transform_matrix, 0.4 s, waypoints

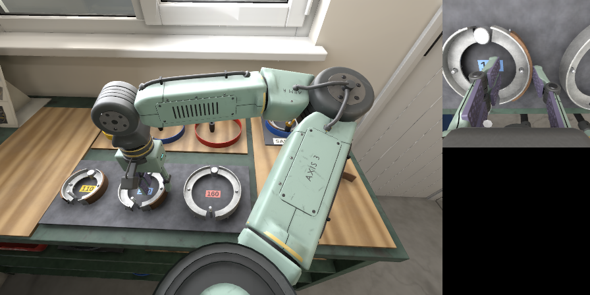R 491 184 50, 0 0 -100, -1 -100 0, 46. Base. Camera 235 3 491, 67 3 -74, 4 -100 0
matrix: 1.000 -0.013 -0.002 0.491 -0.013 -1.000 -0.004 0.184 -0.002 0.004 -1.000 0.050; gripper: 0.046
base: 0.000 0.000 0.000

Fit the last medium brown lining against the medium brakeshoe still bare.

matrix: 1.000 -0.012 -0.002 0.490 -0.012 -1.000 -0.003 0.173 -0.002 0.003 -1.000 0.091
